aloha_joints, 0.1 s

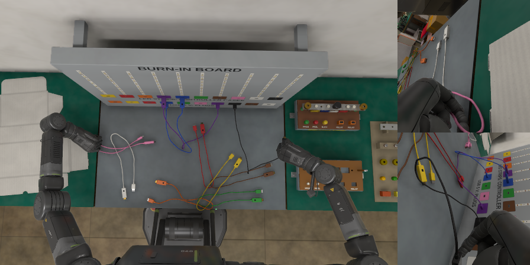R joints -12 84 -12 101 -51 33 65, 406 -412 132, 55 -6 -83, 14 99 2, 6, tips 15 31 124, 16 58 125, 7 46 62, -10 43 56, -22 42 51. L joints 37 38 -29 48 82 -102 -155, 426 364 4, 22 -27 -94, 77 64 0, 0, tips 16 -42 107, 19 -51 108, 7 -45 63, -10 -43 56, -22 -42 51. Torso joints 383. Base. Camera 308 -67 1275, 13 -1 -99, 1 -100 1
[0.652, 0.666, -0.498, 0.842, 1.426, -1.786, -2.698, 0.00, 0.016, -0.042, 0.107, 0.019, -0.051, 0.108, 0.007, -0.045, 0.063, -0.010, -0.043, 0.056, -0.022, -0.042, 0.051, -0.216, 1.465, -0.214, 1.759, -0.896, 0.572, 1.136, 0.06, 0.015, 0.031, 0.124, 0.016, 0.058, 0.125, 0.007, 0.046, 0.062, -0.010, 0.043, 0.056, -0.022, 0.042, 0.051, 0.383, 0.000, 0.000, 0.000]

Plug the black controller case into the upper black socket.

[0.652, 0.666, -0.498, 0.841, 1.426, -1.786, -2.698, 0.00, 0.020, -0.055, 0.098, 0.023, -0.038, 0.099, 0.007, -0.045, 0.063, -0.010, -0.043, 0.056, -0.021, -0.041, 0.052, -0.024, 1.413, -0.226, 1.706, -0.961, 0.742, 1.174, 0.00, 0.017, 0.049, 0.119, 0.019, 0.041, 0.119, 0.007, 0.046, 0.062, -0.010, 0.043, 0.056, -0.022, 0.042, 0.051, 0.383, 0.000, 0.000, 0.000]
